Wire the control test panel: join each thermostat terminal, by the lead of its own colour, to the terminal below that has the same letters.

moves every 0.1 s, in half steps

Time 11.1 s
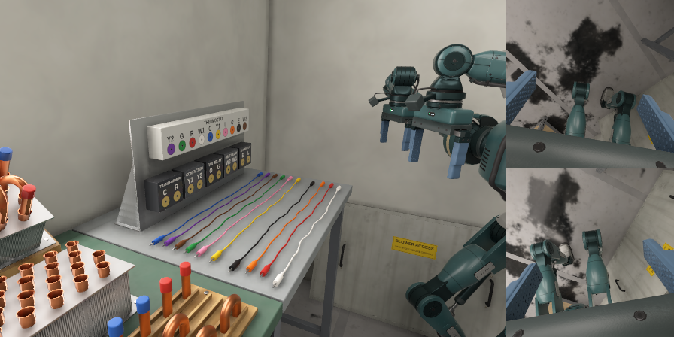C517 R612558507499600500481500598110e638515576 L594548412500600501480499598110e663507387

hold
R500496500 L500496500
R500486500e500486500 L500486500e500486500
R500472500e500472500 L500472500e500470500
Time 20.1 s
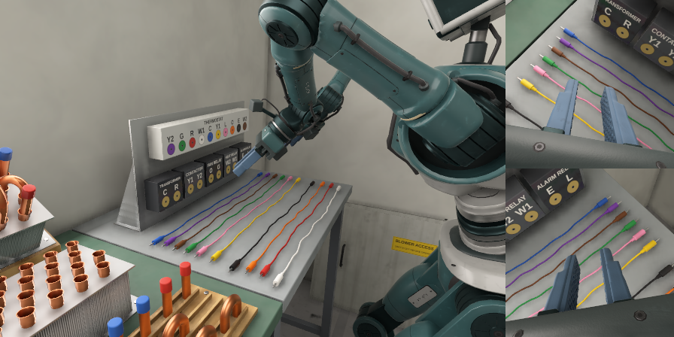C517 R524559508459571558582500558021e588485529 L486558429429571499498500600024e512479367

R482544553502538499500 L444544484500462500500e470552520
R482544553502536499500 L445544483498464501500e472558523
R480544554500538500500 L445544483498464501500e475556520
R480544554500538500500 L445544483500464500500
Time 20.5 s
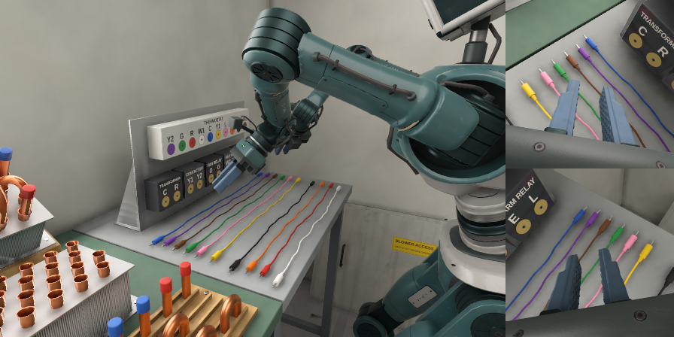C517 R521567518475571566593500536021e581492527 L475567426432571481474500597024e505492372

R480542551501538502500 L447542484501464502500
R482542553501538502500 L447542484501464502500
R482544553500536500500 L447544484500464500500e486556522
R480544551500536500500 L447544484500464500500e487564519
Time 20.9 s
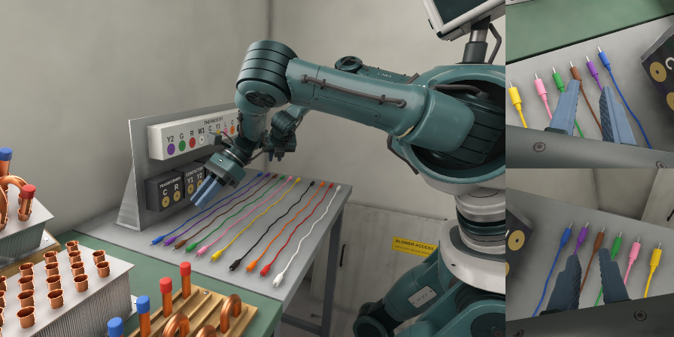C517 R516578531497571571600500505021e575501525 L462578422441571462446500584024e503502378

R479542550500536500500 L448544483500464500500
R482542550500536500500 L448540483501466502500
R484538546500532500500 L453536487501470502500
R484530536501526502500 L463530490500474500500
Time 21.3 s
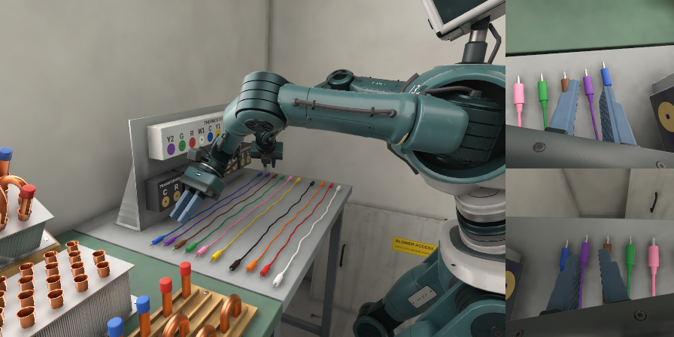C517 R513586541515571569598499479021e569511521 L452586419452571448427500568024e502513384

R488520524501518502500 L475520493500482500500
R495512514500510500500 L485512496501490502500
R497504507500504500500 L492506499
hold
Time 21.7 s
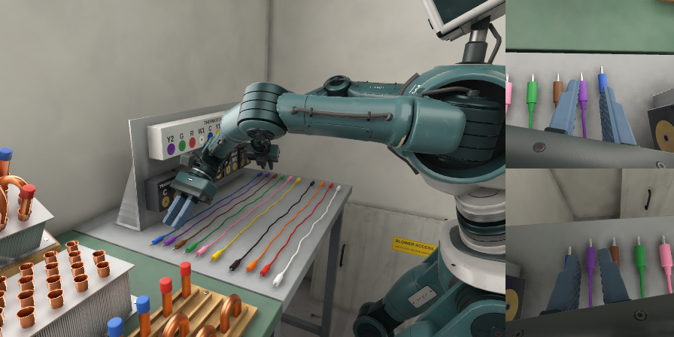C517 R512588544520571568596499472021e566516519 L449589418456571445422500563024e502517388

hold
hold
R501506504 L499506496
R501514509 L498514494500498500500
R501524514500502500500e505528506 L499524491
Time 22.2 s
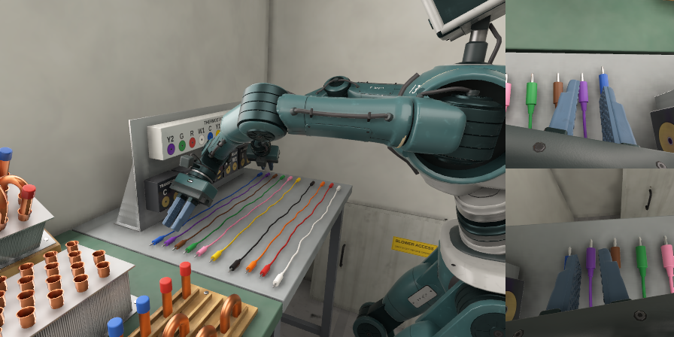C517 R512589544520570568596500472021e566517519 L449589417456571445422500563024e502518387

R501528514 L499530491500498500500
R501530512 L499530491
R499524506 L498524494
R500518503 L499518498
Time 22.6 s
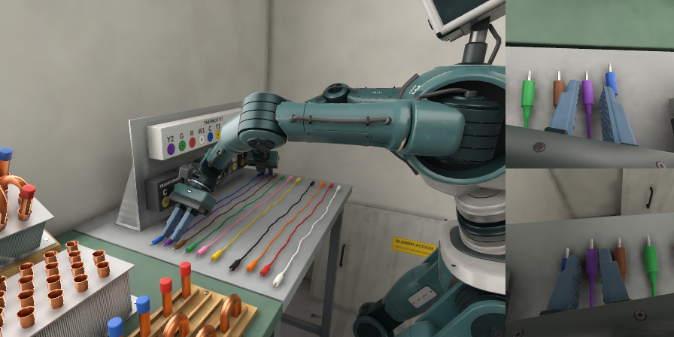C517 R512596547521570568596500471021e566523519 L448596415456571445421500562024e502522388

R501510502 L500510500
R500506500
hold
hold
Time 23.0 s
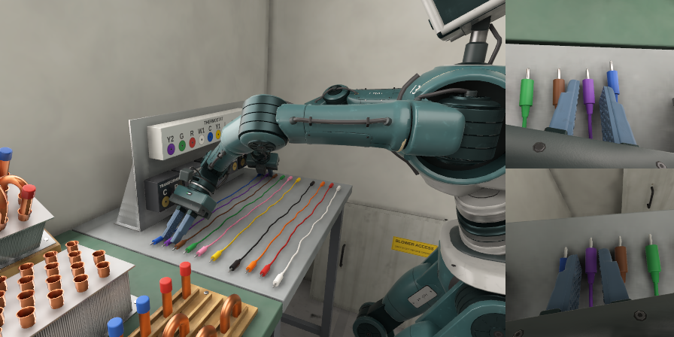C517 R512597547520570568596500471021e566523519 L448597416456571445421499562023e502522388

R500502500498500501479 L500504500499500498477
hold
hold
hold
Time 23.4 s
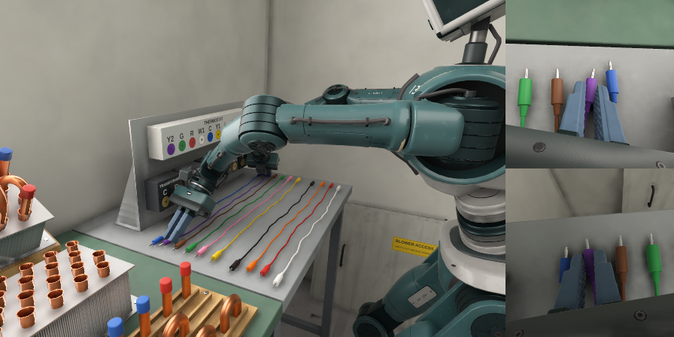C517 R512597547520571568596500471010e566523519 L448597416456571444421500562010e502523388

L500502497
R503494498500496500500 L503496498500502500500
R505486494500492500500 L509486499500506500500
R504470485500488500500 L513468501500512500500
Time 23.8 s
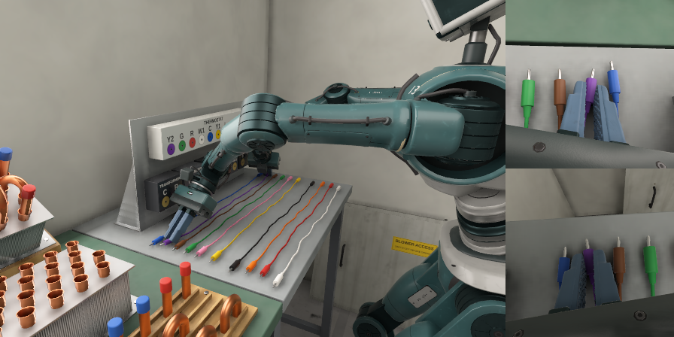C517 R512596547518571568597500474010e567521521 L449596416455571445423500563010e502521387

R503460473500482500500 L517454503500516500500
R497458455500476500500 L521448505500524500500
R490464438500470500500 L524444510499530498500
R482472421499466498500 L523446511499534498500
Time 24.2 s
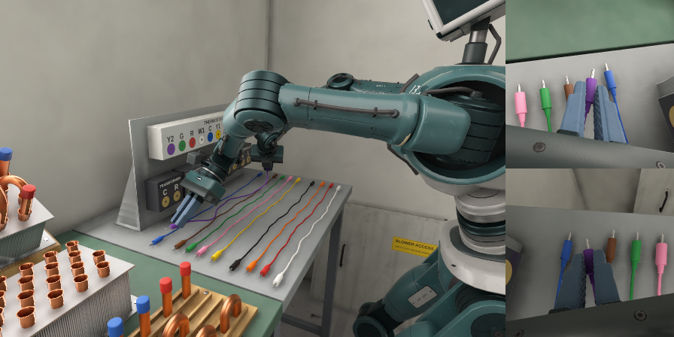C517 R512587538506571570600500492010e570513523 L453585417446571454435500576010e501511379

R475480412499464498500 L519448513500534500500
R472486407500462500500 L519450513500536500500
R471488405500462500500 L521452515499538498500
R470486403500462500500 L522452516499538498500
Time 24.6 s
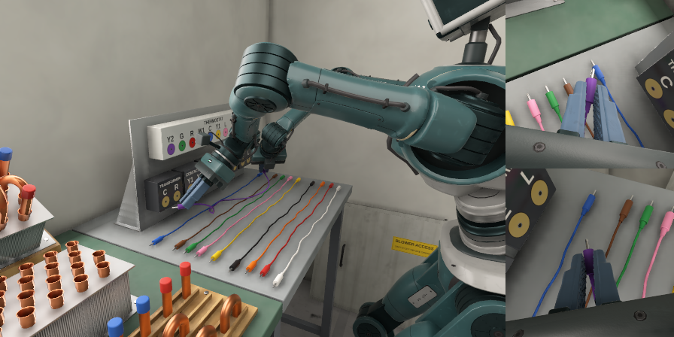C517 R506584518487571569598500519010e566509518 L458574420436571470458500591010e502502371

R468486405500462500500 L522450516500536500500
R465486407500462500500 L517450517500536500500
R461488409498460501500 L513450518502538499500
R455486411498460501500 L508450521502538499500e516466461
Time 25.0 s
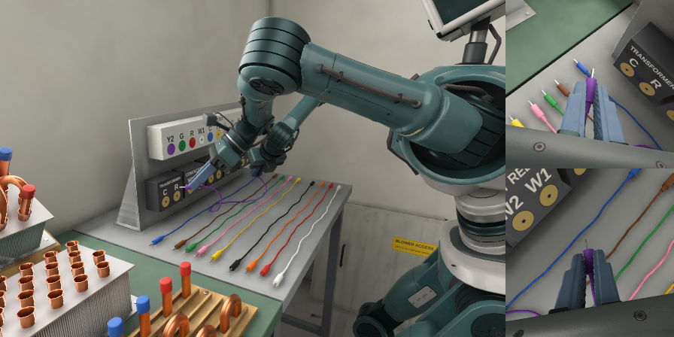C517 R498581498467571563589500546010e562507510 L462563424430571489485500599010e505495362

R453486411500462500500 L506450523500536500500e516470464
R448486412500462500500 L505450524500536500500
R448486414498462501500 L503452525500536500500
R449486416498462501500 L503452525500536500500
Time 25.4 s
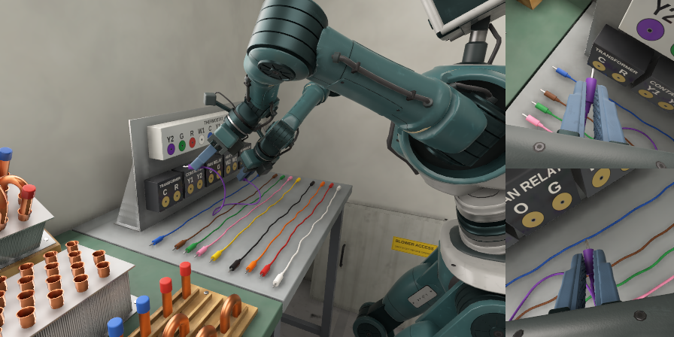C517 R487578479451571551572500569010e558506502 L463553429430571508512500599010e508490354

R449488419500462500500 L500454524500536500500
R445494434500466500500 L489464525500534500500
R443502455498470501500 L478480528500530500500
R444512481498476501500 L468496528500522500500
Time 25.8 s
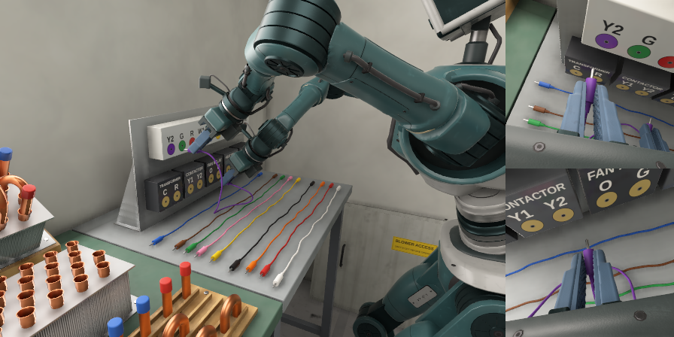C517 R475576465440571537553500585010e555508495 L461545434434571525536500593010e510489349

R452516498498482501500 L466506525500516500500
R466512507500490500500 L471510518502510499500
R479508508500494500500 L481508511500506500500
R491504504 L491504504
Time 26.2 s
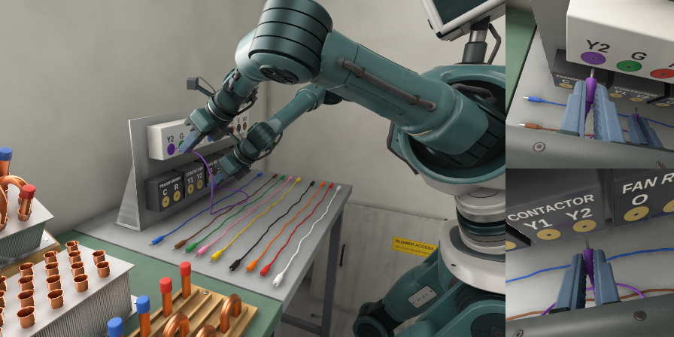C517 R467579466437571531544500590010e554512494 L455546438436571531544500590010e508491351

hold
hold
hold
R498500501 L497500500
R494500502 L496502501
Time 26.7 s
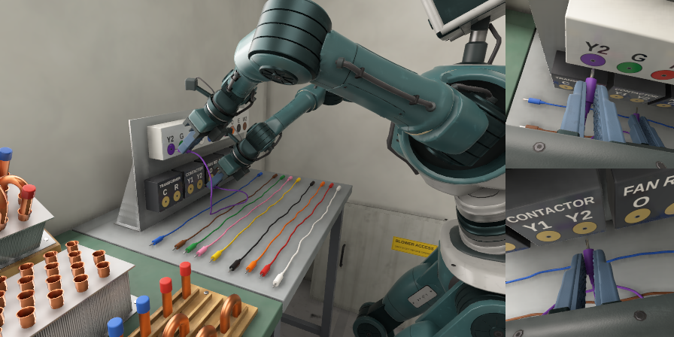C517 R467579466437571531544500590010e554512494 L454547438436571531544500590010e508491351

R489502505 L491502501
R485502506 L488500504
R483500507 L485500506
R481500509 L483500507
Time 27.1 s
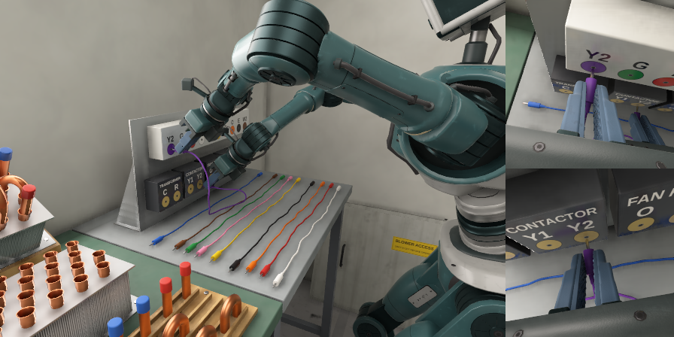C517 R464579467437571531544500590010e554513493 L452547439436571531544500590010e507492352

R481500509 L481500509
R480500510 L480500510
R475500513 L477500512
R475500513 L477500512
